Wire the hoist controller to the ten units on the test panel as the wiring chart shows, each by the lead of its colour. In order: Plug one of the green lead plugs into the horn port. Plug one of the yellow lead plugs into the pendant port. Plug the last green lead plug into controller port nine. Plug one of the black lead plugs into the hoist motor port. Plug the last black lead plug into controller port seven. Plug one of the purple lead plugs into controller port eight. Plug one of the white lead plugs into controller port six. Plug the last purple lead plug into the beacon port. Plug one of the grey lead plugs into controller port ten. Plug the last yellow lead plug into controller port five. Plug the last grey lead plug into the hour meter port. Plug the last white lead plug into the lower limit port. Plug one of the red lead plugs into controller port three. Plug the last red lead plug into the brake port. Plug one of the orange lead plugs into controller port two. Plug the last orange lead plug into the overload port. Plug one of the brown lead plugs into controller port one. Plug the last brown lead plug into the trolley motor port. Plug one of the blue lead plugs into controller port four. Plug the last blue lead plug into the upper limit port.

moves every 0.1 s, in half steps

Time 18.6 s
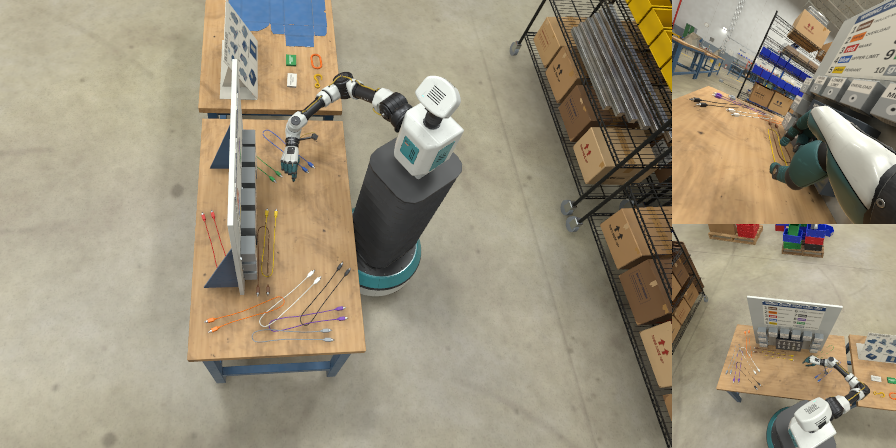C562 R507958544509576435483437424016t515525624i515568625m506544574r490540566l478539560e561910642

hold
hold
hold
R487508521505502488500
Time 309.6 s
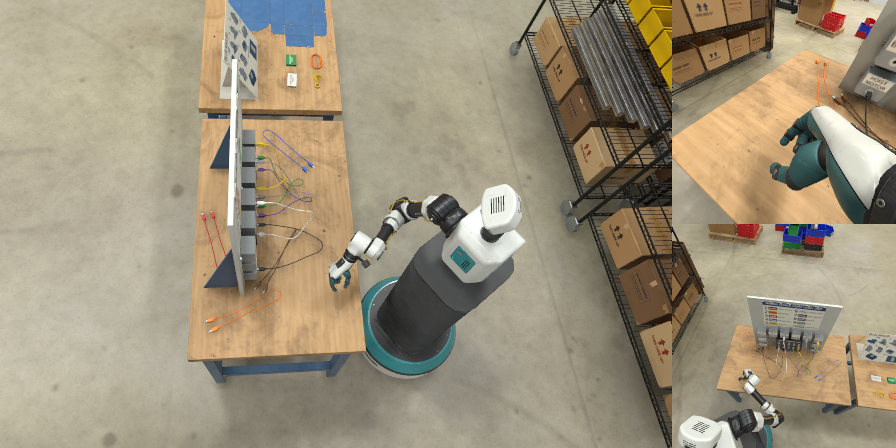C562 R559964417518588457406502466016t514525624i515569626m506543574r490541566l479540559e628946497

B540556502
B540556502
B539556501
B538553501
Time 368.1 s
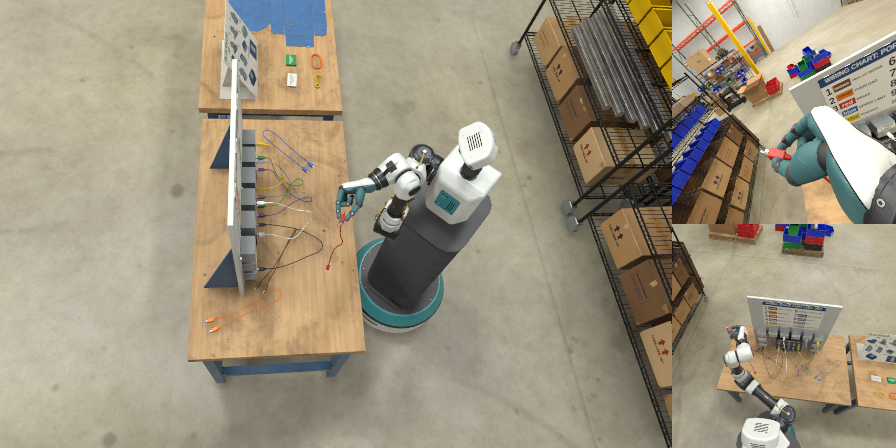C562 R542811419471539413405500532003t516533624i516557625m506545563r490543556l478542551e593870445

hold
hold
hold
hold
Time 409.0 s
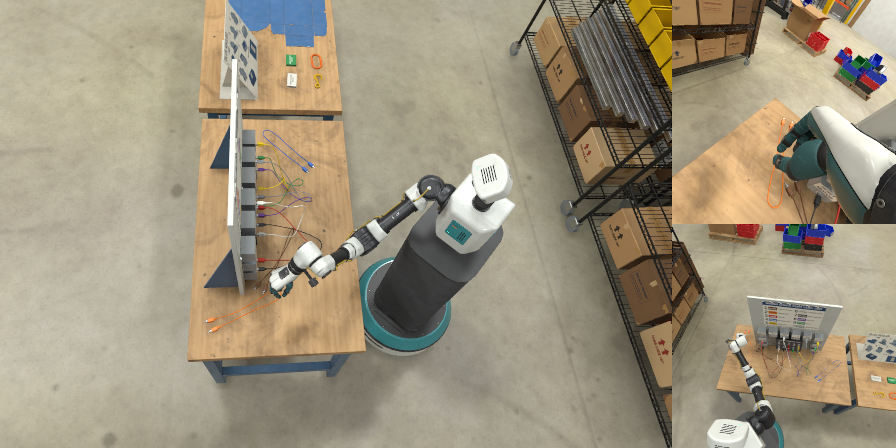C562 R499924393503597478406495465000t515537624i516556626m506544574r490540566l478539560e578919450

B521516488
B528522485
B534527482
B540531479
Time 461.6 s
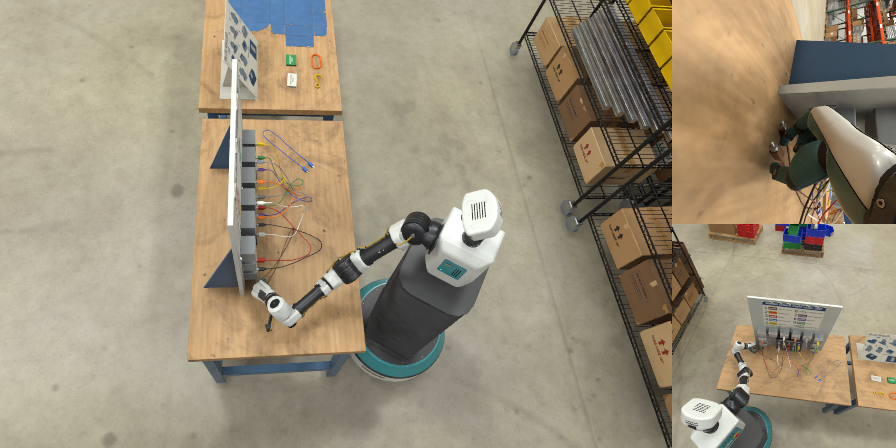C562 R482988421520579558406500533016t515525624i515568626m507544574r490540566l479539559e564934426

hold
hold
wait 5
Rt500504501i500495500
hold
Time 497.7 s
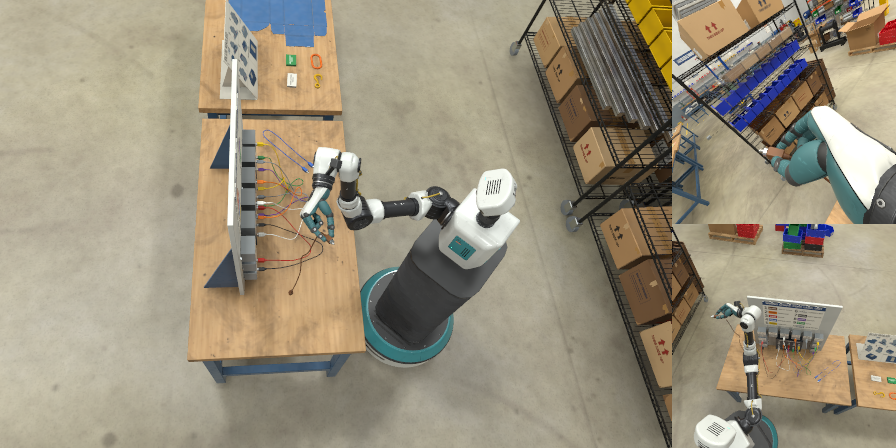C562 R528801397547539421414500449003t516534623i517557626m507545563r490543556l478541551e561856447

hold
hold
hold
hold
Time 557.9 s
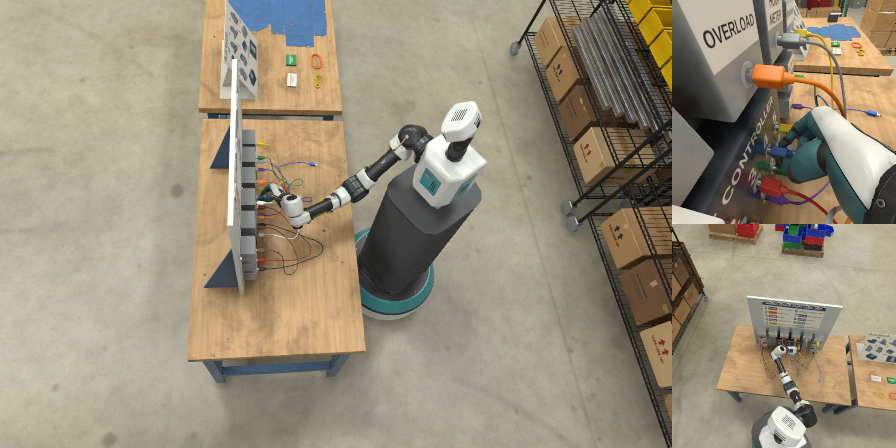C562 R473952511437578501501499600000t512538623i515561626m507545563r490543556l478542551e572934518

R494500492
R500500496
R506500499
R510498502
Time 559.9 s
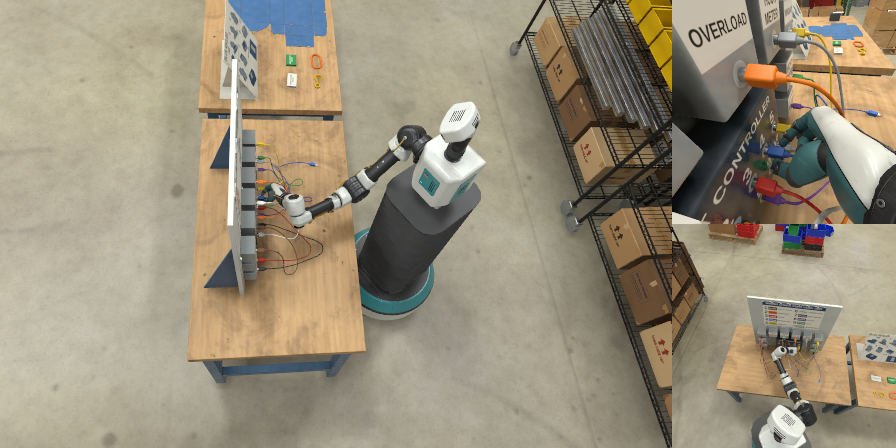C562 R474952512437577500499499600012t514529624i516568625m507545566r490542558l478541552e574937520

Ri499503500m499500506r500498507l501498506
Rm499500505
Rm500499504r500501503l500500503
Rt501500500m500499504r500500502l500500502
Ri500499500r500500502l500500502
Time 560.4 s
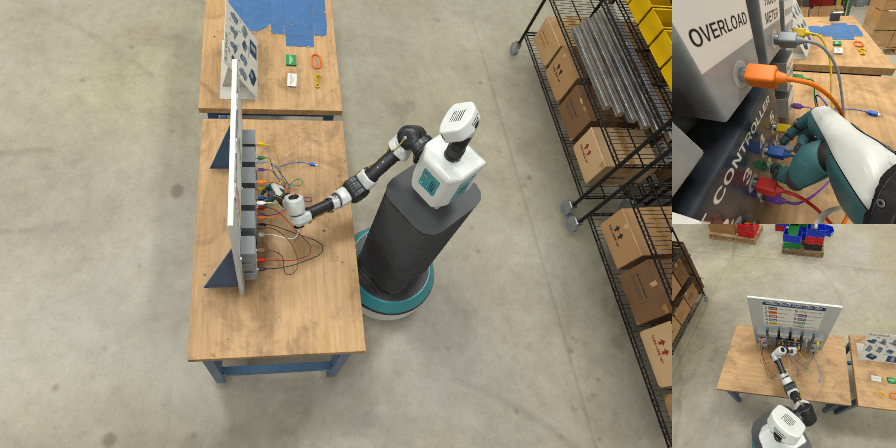C562 R474952512437577500499499600017t515525624i515569625m506544573r490541564l478539558e574937520

Rr500499502
hold
hold
R502494499
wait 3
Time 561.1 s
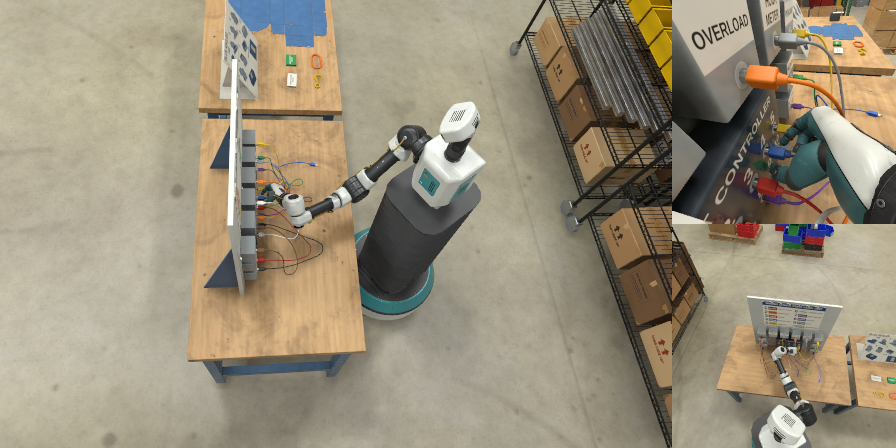C562 R474952512437577500499499600016t515525624i515569626m506544574r490541566l478539559e574936520

R529482499
R554468495500498500500
R566464488500494500500
R565466482500492500500
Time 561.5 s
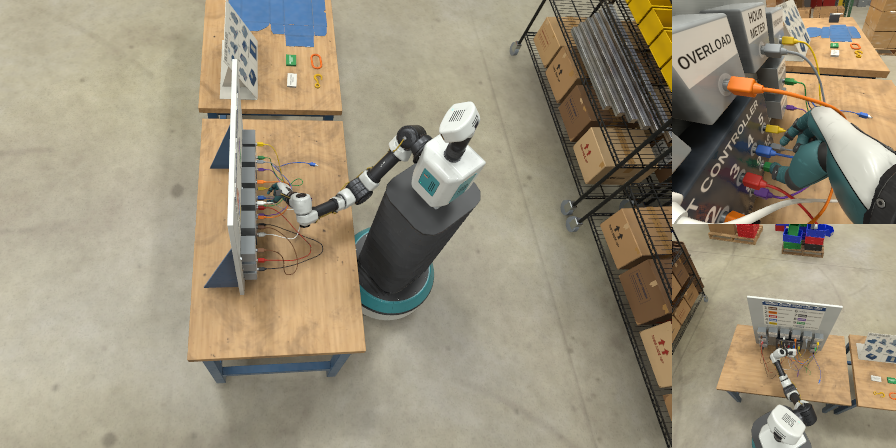C562 R483947510437577499497500600016t515525624i515569626m506544574r490541566l478539559e580940520

R561470479500486500500
R560470478500478500500
R557470484500472500500
R555468489500470500500
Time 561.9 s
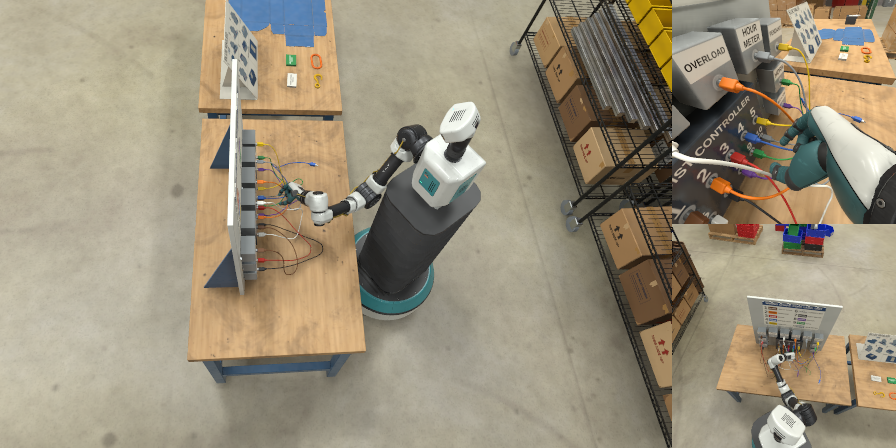C562 R494942506437578491485500599016t515525624i515569626m506544574r490541566l478539559e590945518

R547466496500470500500
R541464501501468502500
R534454500503462501500
R529446499505458497500
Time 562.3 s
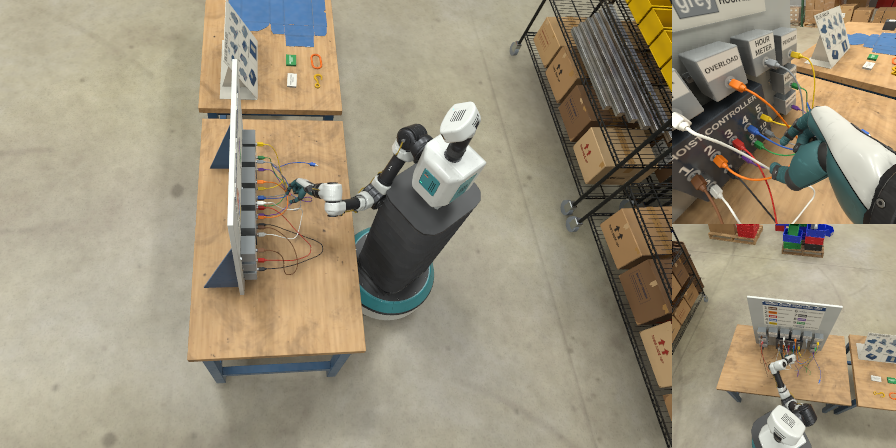C562 R504934505442578475459499591016t515525624i515569626m506544574r490541566l478539559e597949520

R517442493510454497500
R507444492514450497500
R502452495518448495500
R501458497521450496500
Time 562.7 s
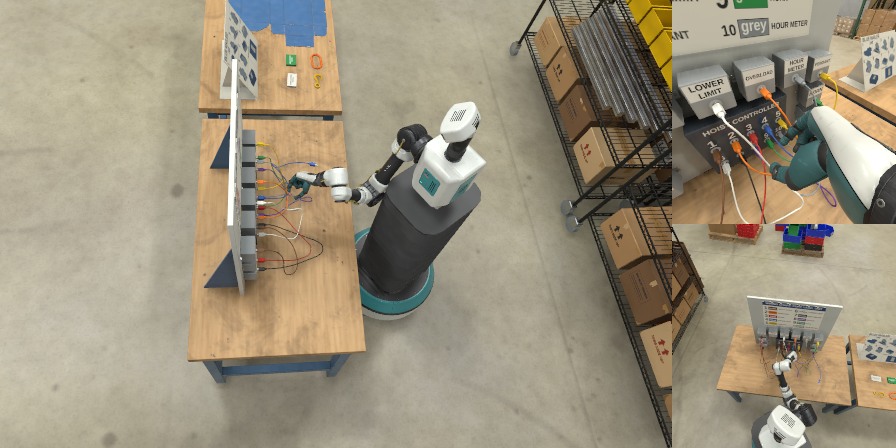C562 R506923503456582464430493571016t515525624i515569626m506544574r490541566l478539559e592948524

R504466500521452498500
R507470501521452498500
R507472501520454499500
R506476499518460500500
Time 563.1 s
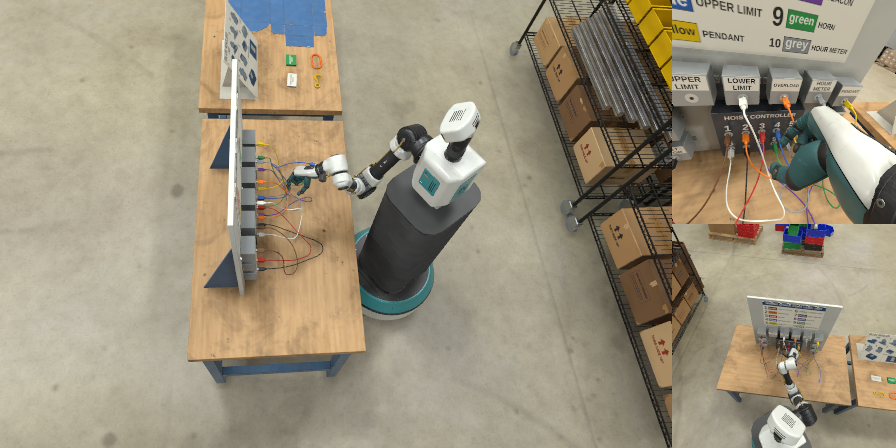C562 R507918504470588464410486541016t515525624i515569626m506544574r490541566l478539559e583946532

R508480498515468499500
R508484498513474500500
R506488499509484500500
hold
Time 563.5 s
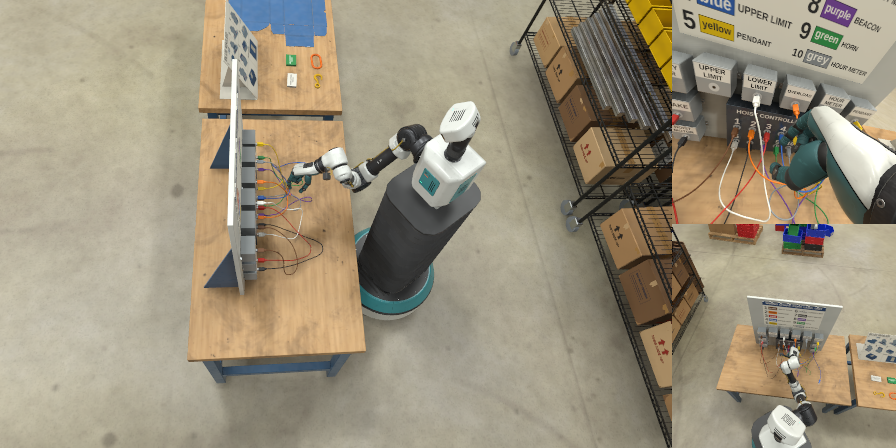C562 R508915504476592468404483522016t515525624i515569626m506544574r490541566l478539559e578944537

hold
hold
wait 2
B497495500
B491486500
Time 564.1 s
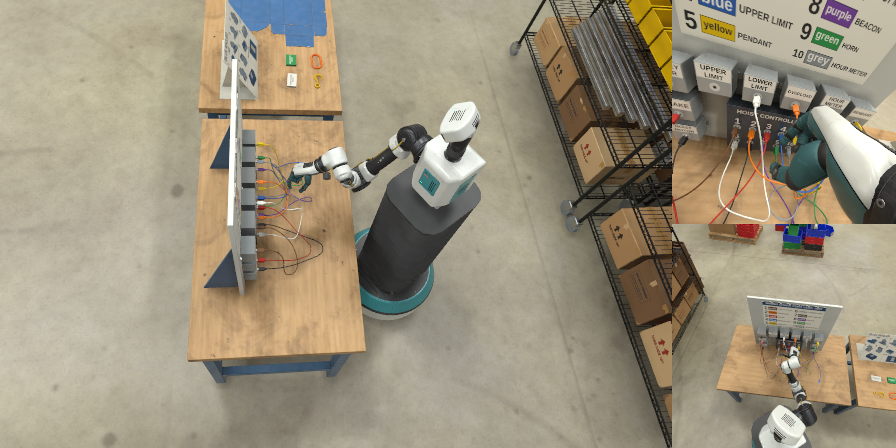C562 R508915504477592468404483522016t515525624i515569626m506544574r490541566l478539559e578943538

B485478501
B482473501
B481472500
B484475500
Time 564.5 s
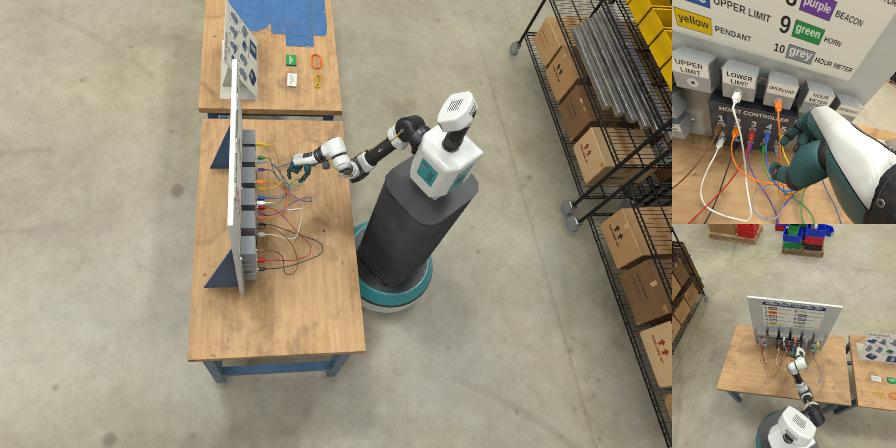C562 R507915518477592468404483522016t515525624i515569626m506544574r490541566l478539559e576943551

B489483500
R504496487
hold
hold
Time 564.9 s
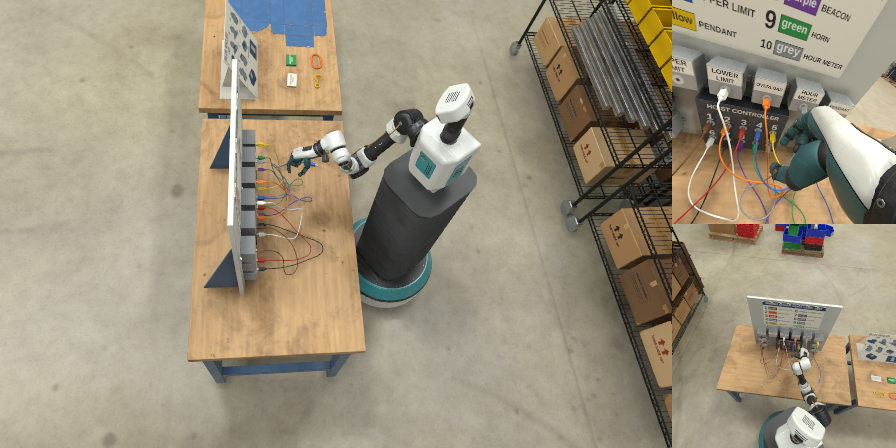C562 R507915522477592468404483521016t515525624i515569626m506544574r490541566l478539559e577944554

hold
hold
hold
hold
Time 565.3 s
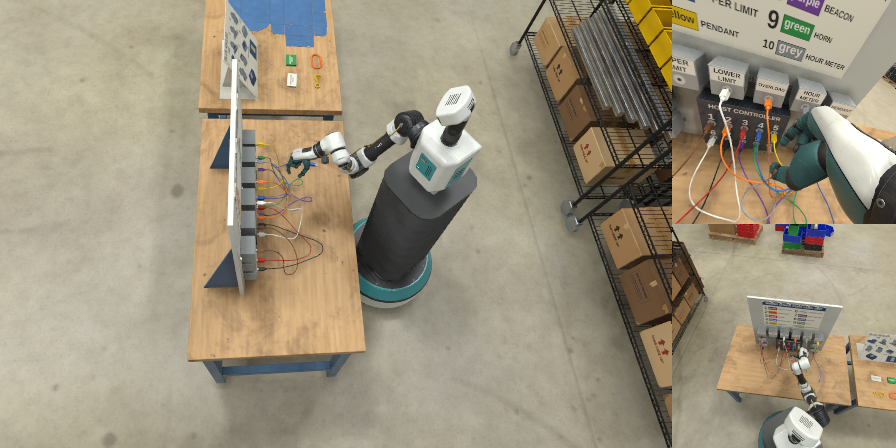C562 R507915522477592468404483522016t515525624i515569626m506544574r490541566l478539559e576943556

hold
hold
hold
R502498499502498499500
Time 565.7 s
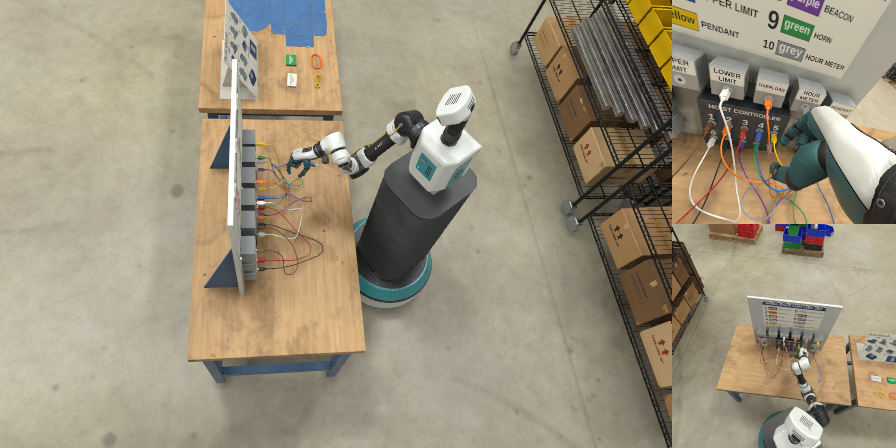C562 R507915522477592468404483521016t515525624i515569626m506544574r490541566l478539559e576943555

R497500506506492495500
R491504514511484490500
R486506521514476484500
R485508523517472480500
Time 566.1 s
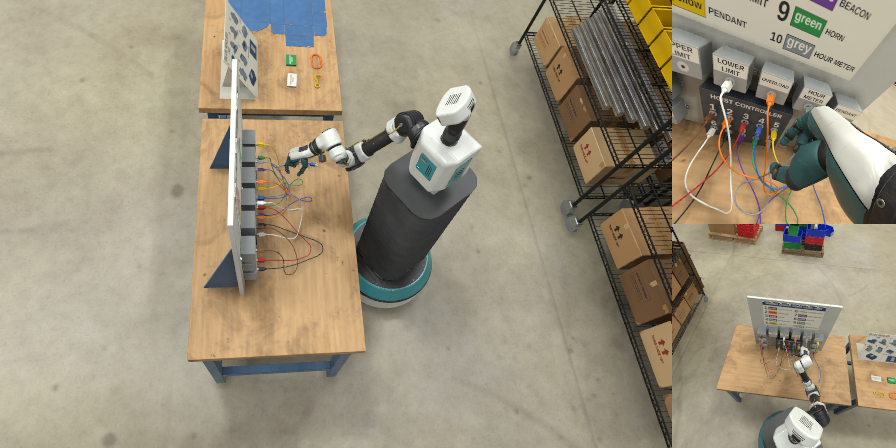C562 R505917524487595472401489510016t515525624i515569626m506544574r490541566l478539559e570940565

R487506527518468479500
R489506531519468476500
R492506536518468473500
R493508539515466472500
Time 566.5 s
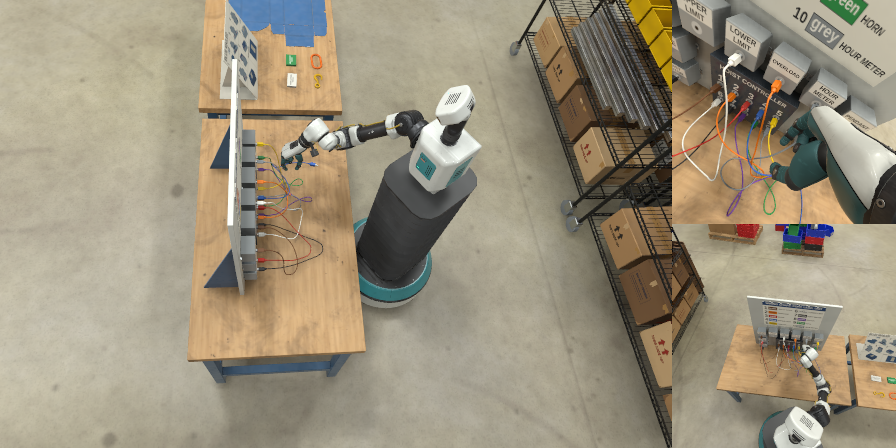C562 R503919532509599485401507487016t515525624i515569626m506544574r490541566l478539559e561928584

R496508545512464471500
R500510552509462470500
R504512559506462468500
R505516565503460467500
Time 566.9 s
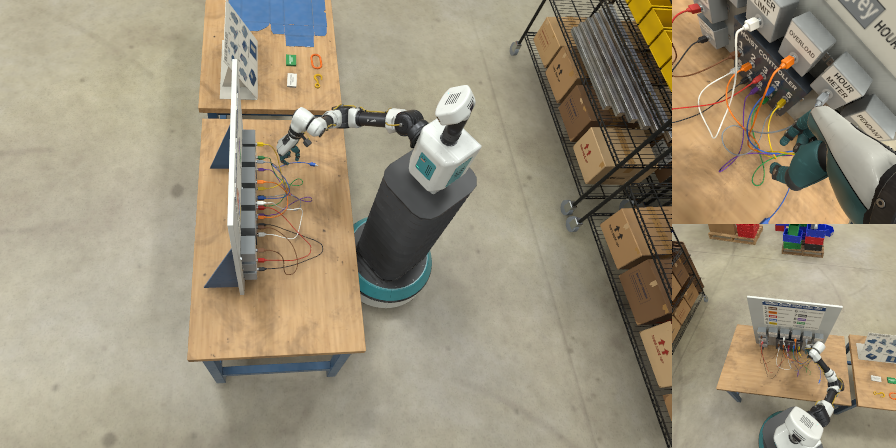C562 R503922543532595498412530463016t515525624i515569626m506544574r490541566l478539559e557913601

R507520571499460467500
R511524573492460468500
R514532579488462468500
R515538580483462471500
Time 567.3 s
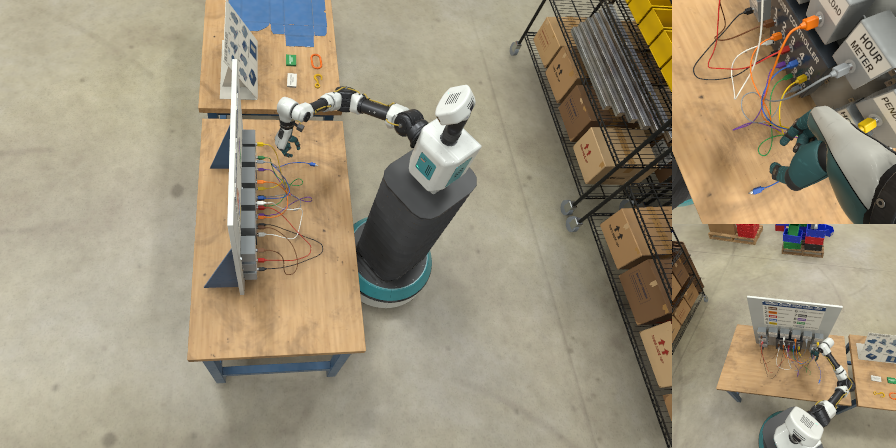C562 R506928560553584508436546439016t515525624i515569626m506544574r490541566l478539559e559899614

R516548575478464475500
R518556570474468480500
R521566563469470484500
R523574558468474490500
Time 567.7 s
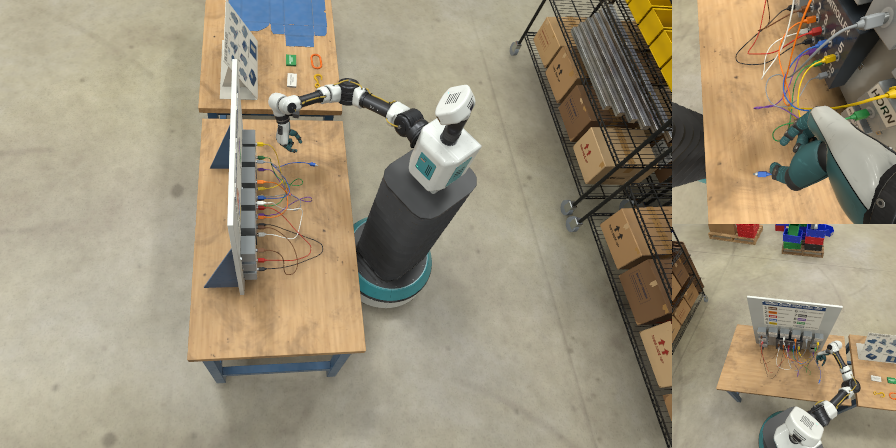C562 R509940575564577507460540418016t515525624i515569626m506544574r490541566l478539559e562895619

R528584551465476493500
R534590543462478497500
R540592533462480501500
R543592527464484505500
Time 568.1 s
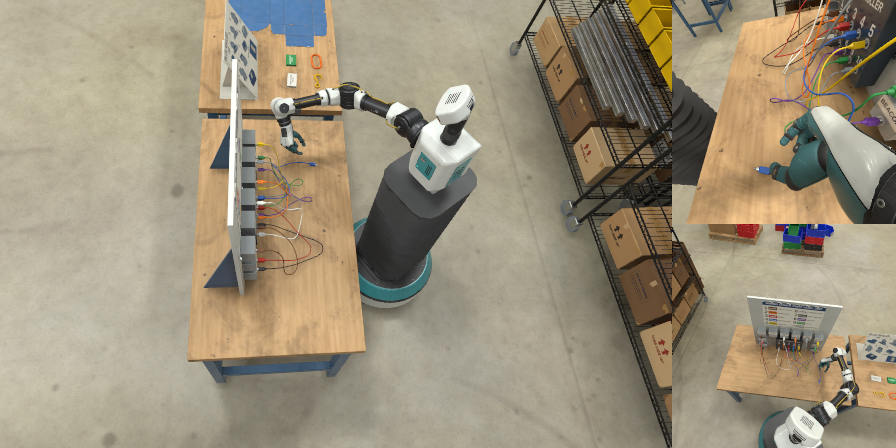C562 R514956583566575498474520406016t515525624i515569626m506544574r490541566l478539559e565902619

R540586520471488508500
R531576513479492507500
R518566504488494504500
R508556498
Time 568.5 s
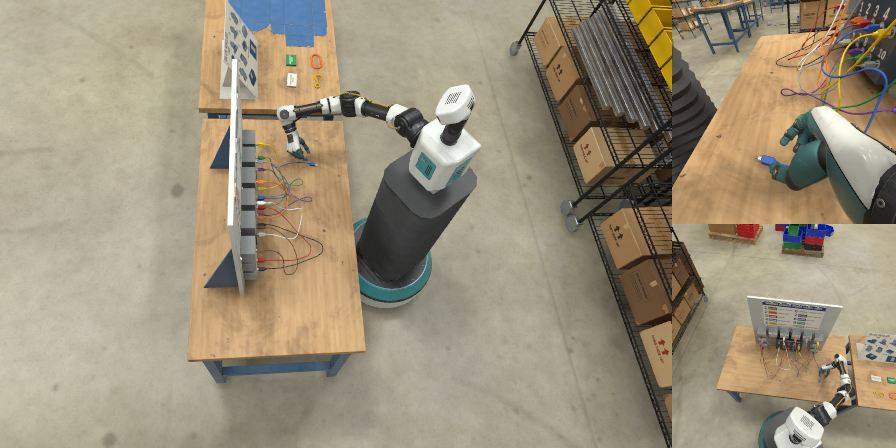C562 R521976587563576488481500402016t515525624i515569626m506544574r490541566l478539559e567912614

R503530496
R503508496
hold
hold
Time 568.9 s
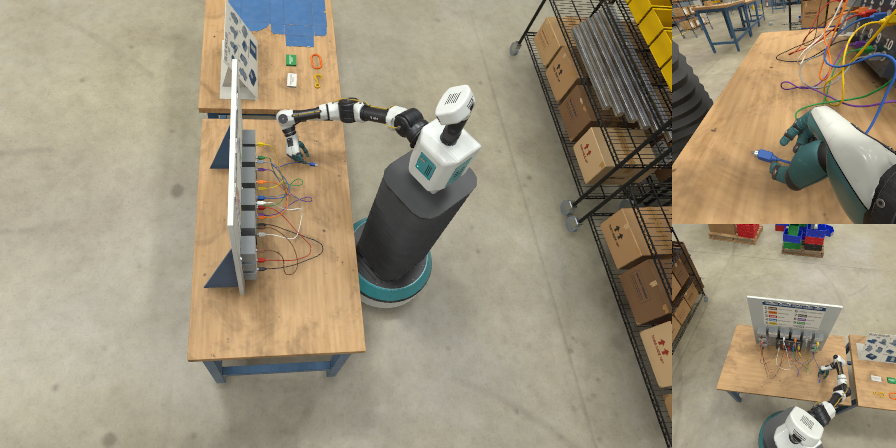C562 R521981587563576488482500402016t515525624i515569626m506544574r490541566l478539559e566916611

hold
hold
R511502499
R517508498
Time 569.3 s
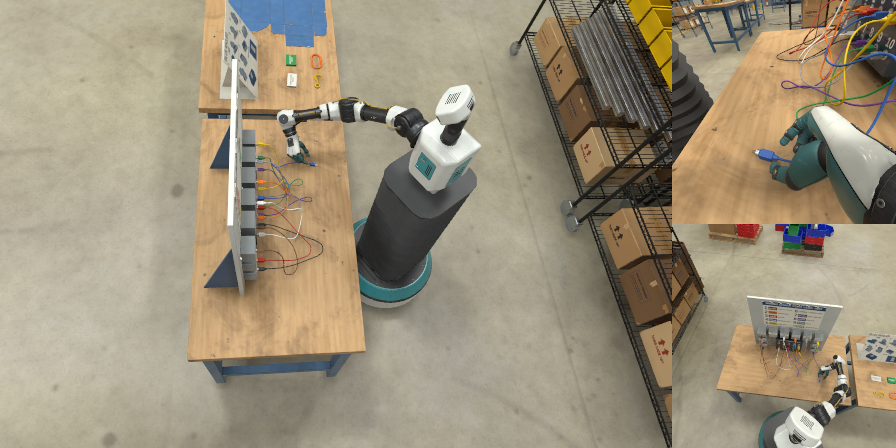C562 R522981587563576488482500402016t515525624i515569626m506544574r490541566l478539559e567916611

R521512496
R522514495501502502500
R520514494
R518512495
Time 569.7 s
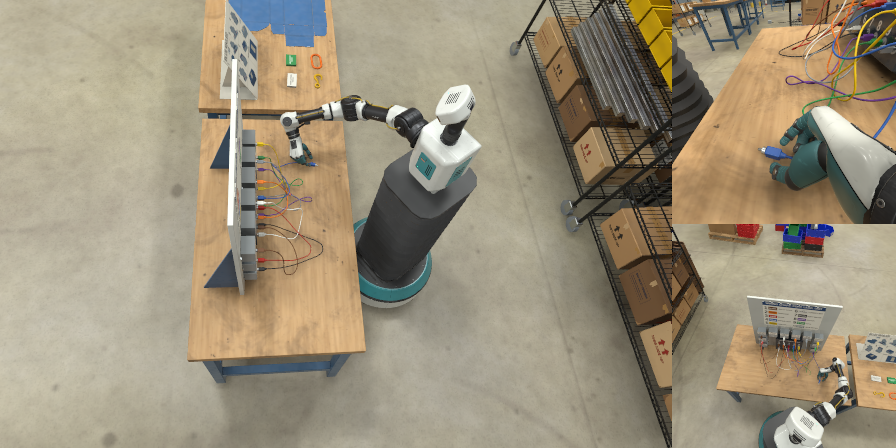C562 R526985586563577488481500402016t515525624i515569626m506544574r490541566l478539559e570916614

R515512494
R513508495
R509504495
hold
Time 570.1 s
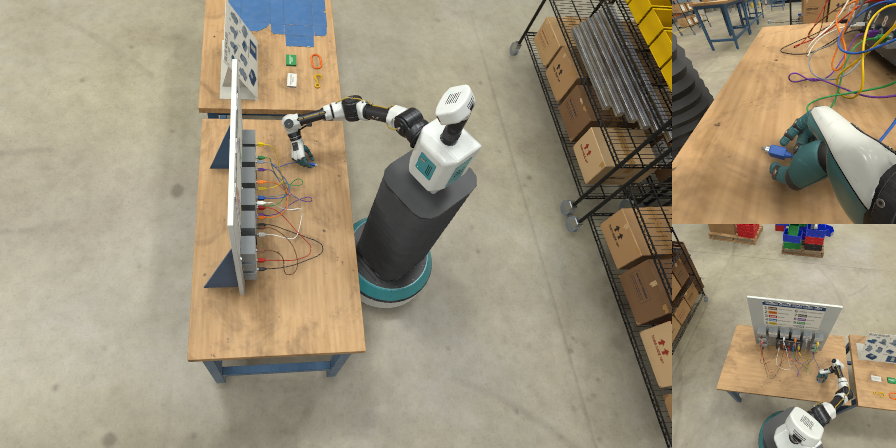C562 R528988585563577488481500402016t515525624i515569626m506544574r490541566l478539559e571917615

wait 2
Rt500504501i500495500
hold
Rt500504500i500494500
Rt500506500i500494500
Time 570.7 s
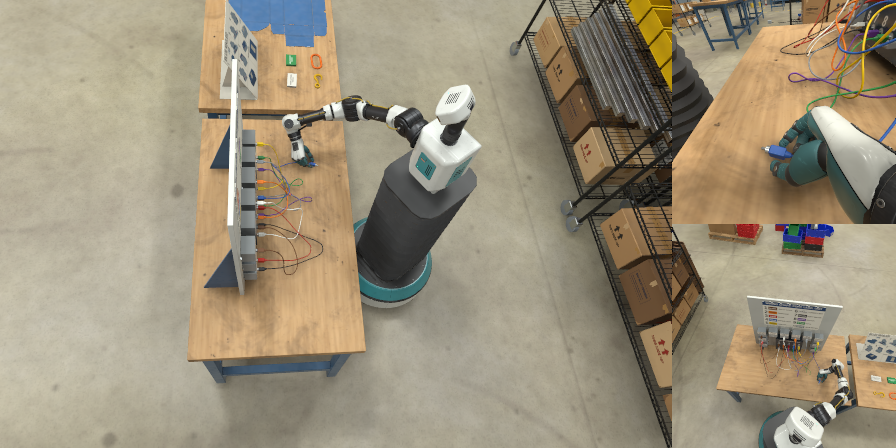C562 R528988585563577488481500402010t515529625i515564626m506544574r490541566l478539559e571917615

Ri501494500
Rt500505500i501494500
Rt500501499i500498499
Rt500507498i500493498m500500499
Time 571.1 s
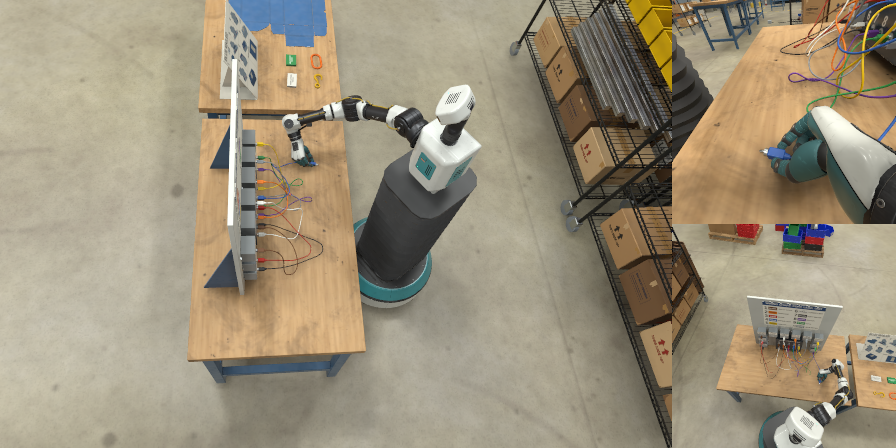C562 R528988585563577488481500402005t515532625i516559626m506544574r490541566l478539559e571917615

Rt501512496i502488496m500500497r500500497l500500497
Rt501516495i502486495l501500497
Rm500500497r500500497
Ri502485494m500500497r500500497l501501498
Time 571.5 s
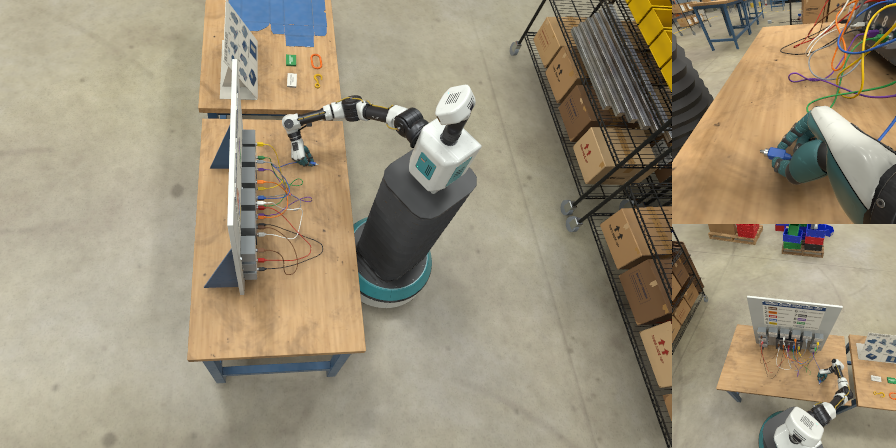C562 R528988585563577488481500402003t515533624i516558626m506544571r490541563l479539557e571917615

Rm500500497l501501498
Rm500500497r500500497l500500498
Rt502515495i502486495m500500497r500500497l500500498
R502480499
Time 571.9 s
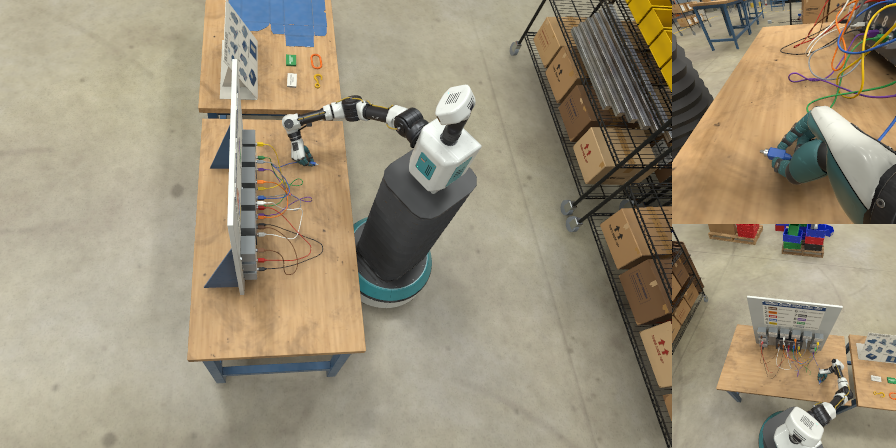C562 R528988585563577488481500402003t515533624i516558625m506544568r491541560l479540554e571917615

R502452499m500500497r499501497l500501498
R496428497503502496500
R489414492509508491500m500500497
R478404484516516483500m500501498r500501499l500501499
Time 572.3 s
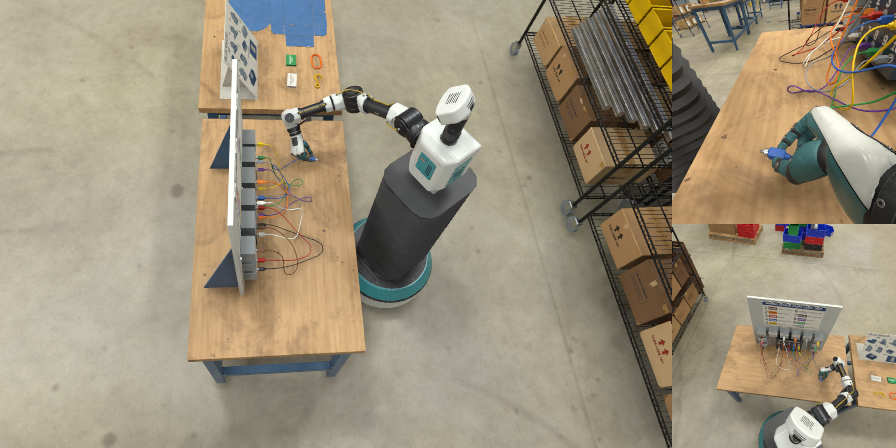C562 R526975585565575489479504402003t515534624i516558626m506544564r490541557l479541552e570907621

R467400476522522477500
R462398470526526473500
R465404467527528475500
R471408461527530477500
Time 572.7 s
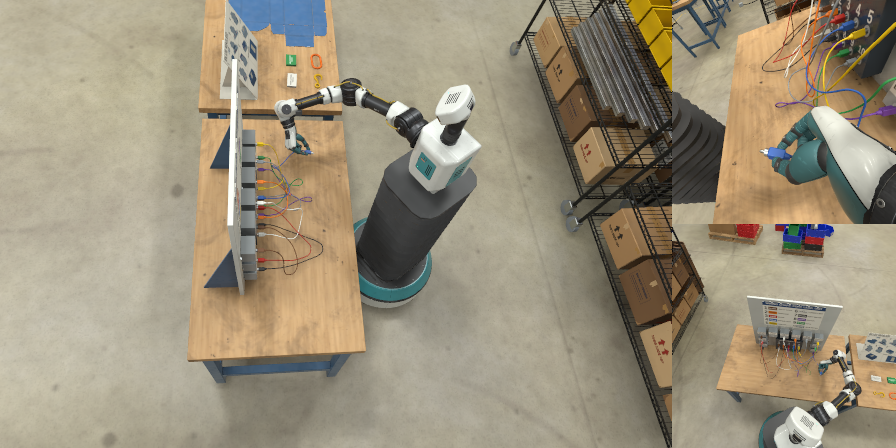C562 R519955579575565489465526410003t515534624i516558626m506545563r490542556l478542551e566898621

R475414457526532480500
R479420450524532481500
R480426445523532484500
R482434439521534484500
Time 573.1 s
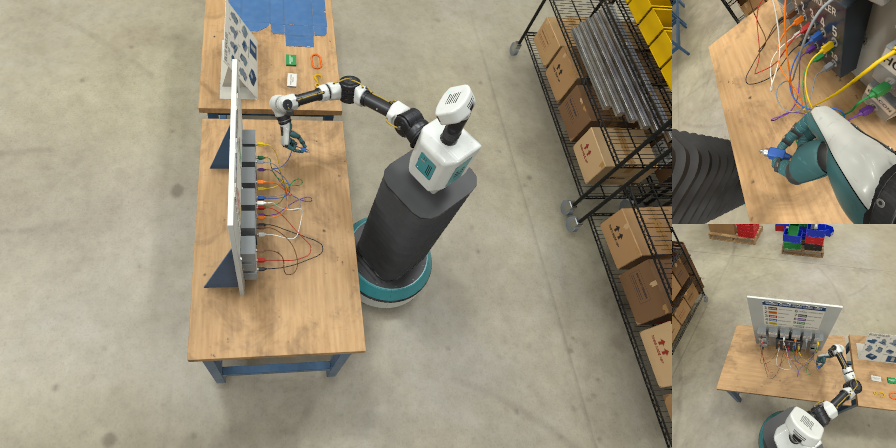C562 R514940571580558483453544424003t515534624i516558626m506545563r490542556l478542551e563894620

R484440434519536485500
R488450429518538486500
R488456425519538488500
R489462422517540489500
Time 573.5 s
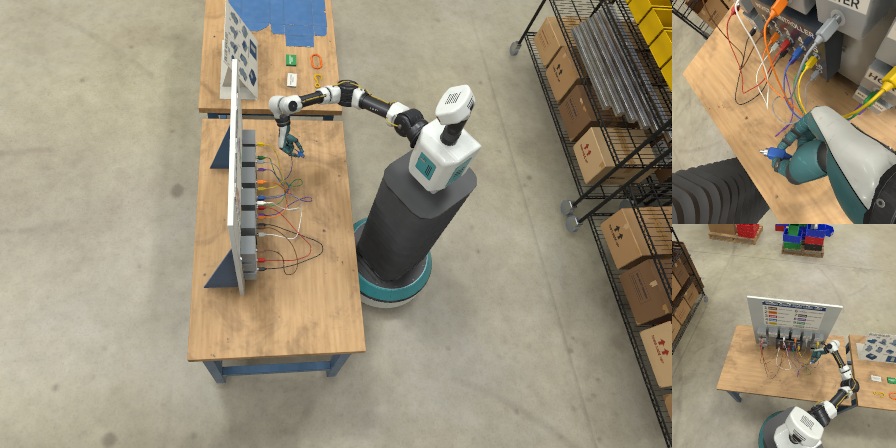C562 R511928556580553470440559445003t515534624i516558626m506545563r490542556l478542551e560897616

R489464418515542490500
R489470418512544489500
R489474413511546490500
R488478412509550491500
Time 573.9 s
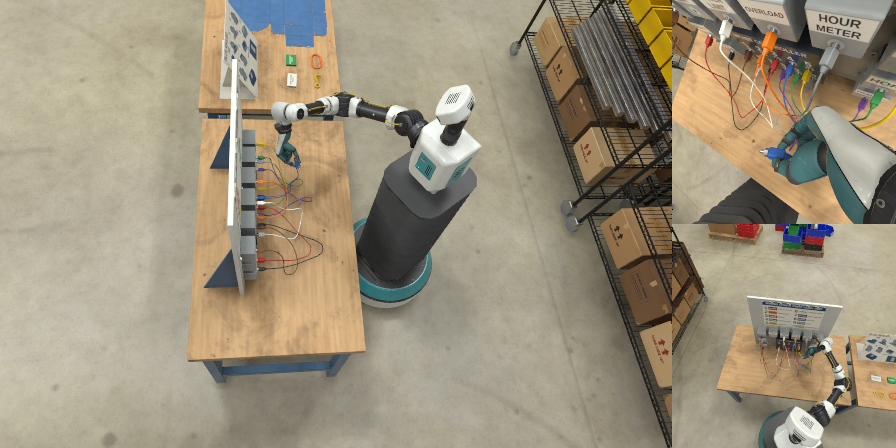C562 R507921537570551450432569475003t515534624i516558626m506545563r490542556l478542551e557906607

R489480409509552491500
R488484412507552492500
R488488412505554493500
R490492415501554493500
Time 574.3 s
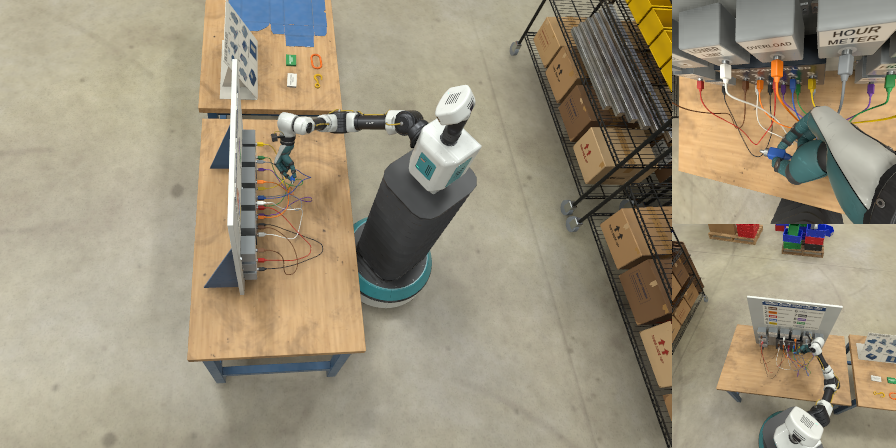C562 R503918520553551432432573501003t515534624i516558626m506545563r490542556l478542551e555917590

R493492418499556494500
R494494424499554494500
R497494425496554493500
R499496428494554492500
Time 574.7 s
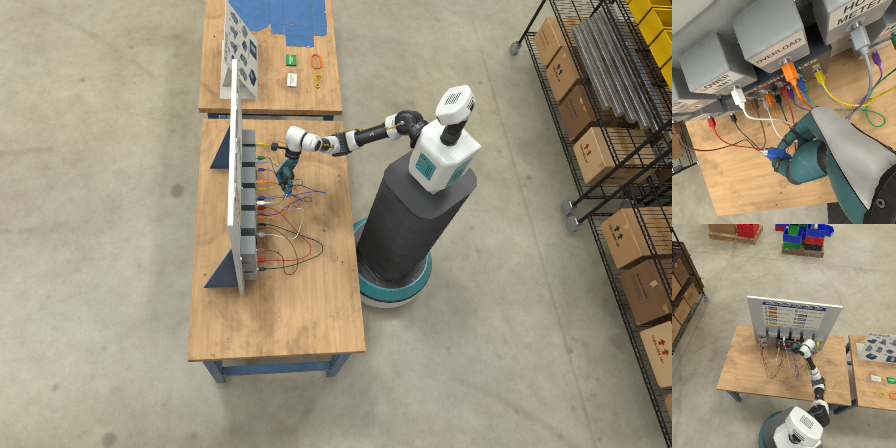C562 R500917500522547415443577528003t515534624i516558626m506545563r490542556l478542551e557928567

R501498432494556492500
R504500435495554494500
R508502437493554495500
R510502441492554493500
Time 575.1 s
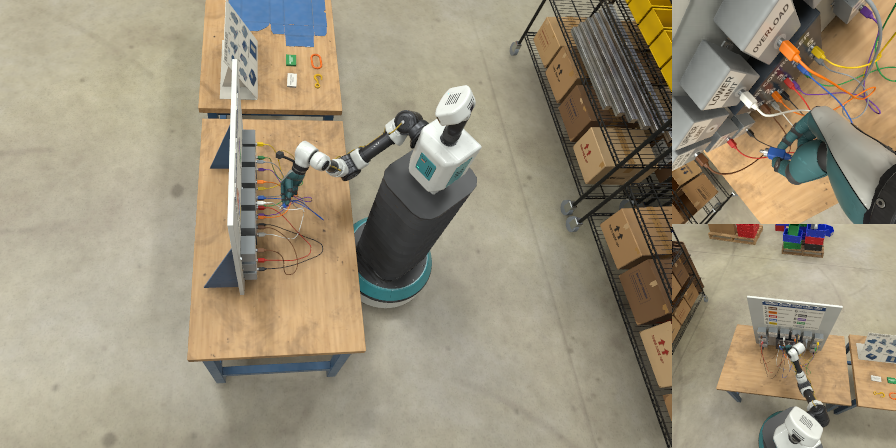C562 R499917486489542410462582543003t515534624i516558626m506545563r490542556l478542551e567933542

R512504444494554492500
R514506445495554494500
R519506445494556497500
R510504450495550498500
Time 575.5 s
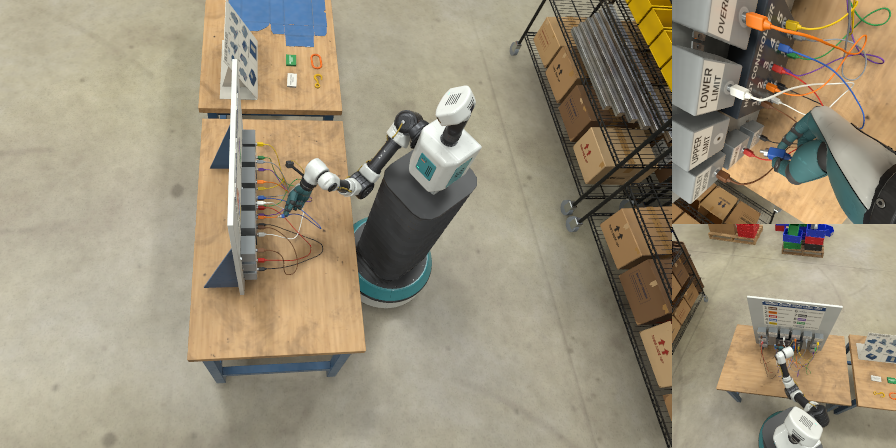C562 R500919476461540417482585549003t515534624i516558626m506545563r490542556l478542551e580932521

R493504452497542499500
R469504462497528499500
R448504473500514500500
R436504486
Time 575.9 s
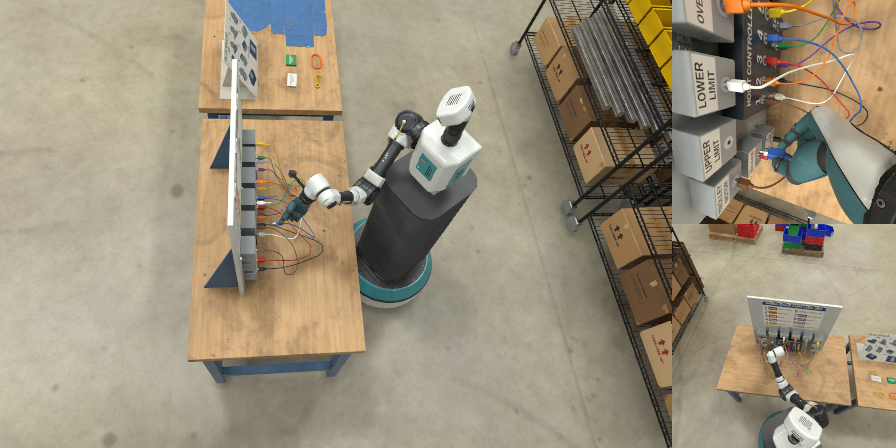C562 R493920467441539429496586550003t515534624i516558626m506545563r490542556l478542551e582927513

R438502489
R456498493498500501500
R480496497
hold
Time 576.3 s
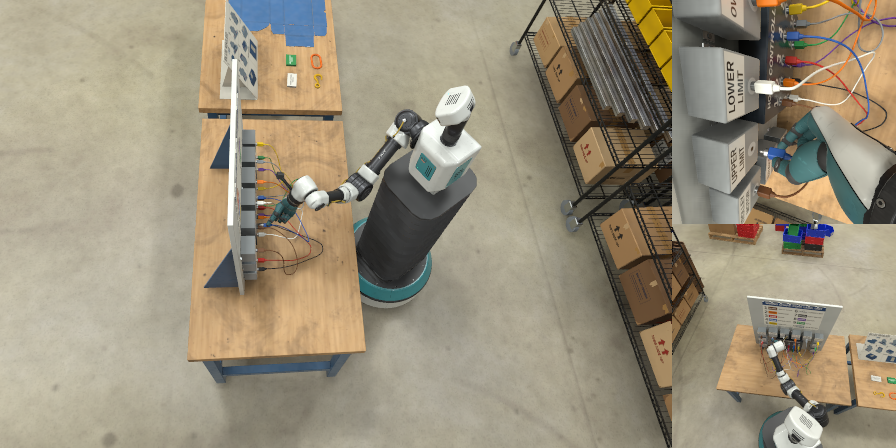C562 R483921465440538430497587550003t515534624i516558626m506545563r490542556l478542551e575923514

hold
R504496500
hold
hold
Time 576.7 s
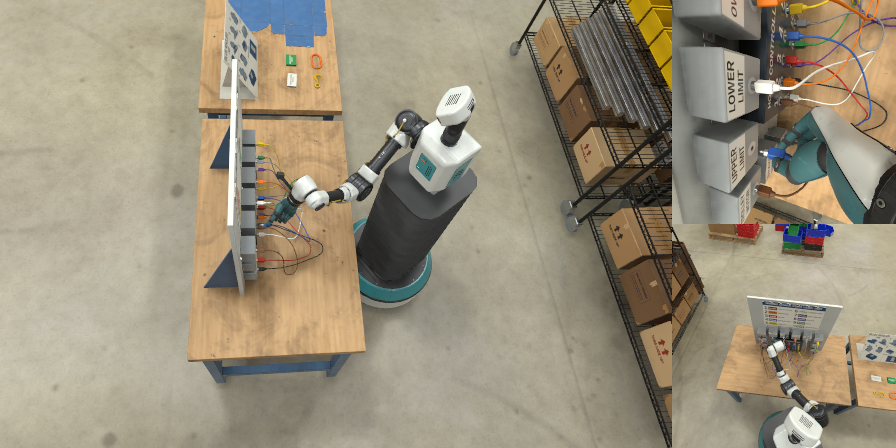C562 R483921465440538429496587550003t515534624i516558626m506545563r490542556l478542551e575923515

hold
hold
hold
hold
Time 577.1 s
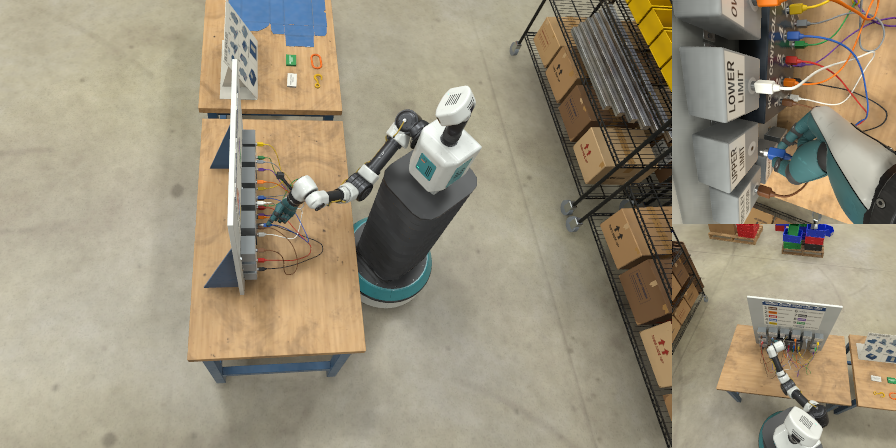C562 R483921465440538429496587550003t515534624i516558626m506545563r490542556l478542551e575923515

R499496498500500496500t503515496r500501499
R495496498501502493500
R490494498500502491500
R490494498500502491500
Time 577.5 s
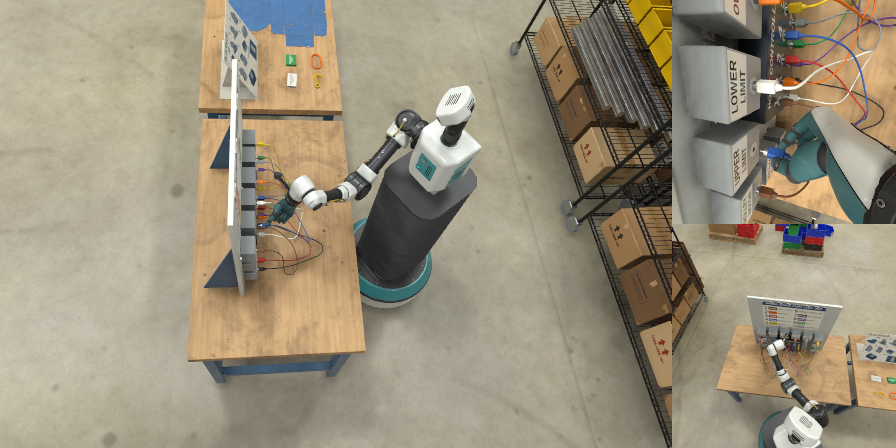C562 R482921465441541430501587550003t516534625i516558626m506545563r490543556l478542551e572920514

R493494499
R495496498
R496496497
R495496498
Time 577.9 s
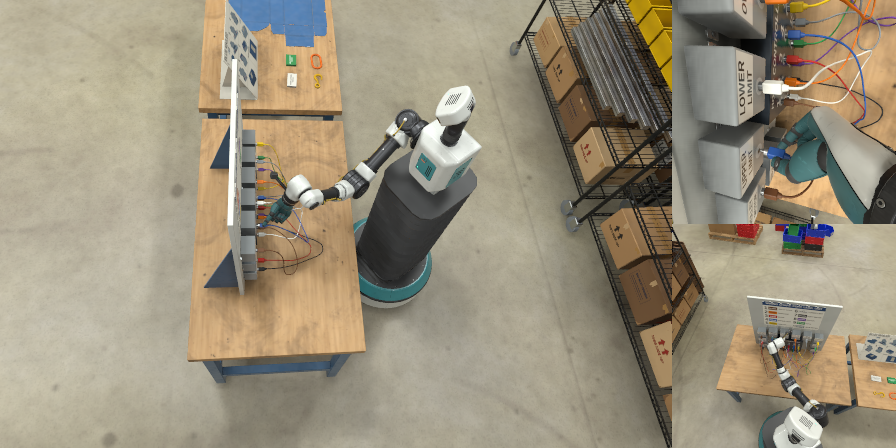C562 R480921465442542430503587550003t516534625i516558626m506545563r490543556l478542551e570918514

R496496500
R495496498
hold
R497496499
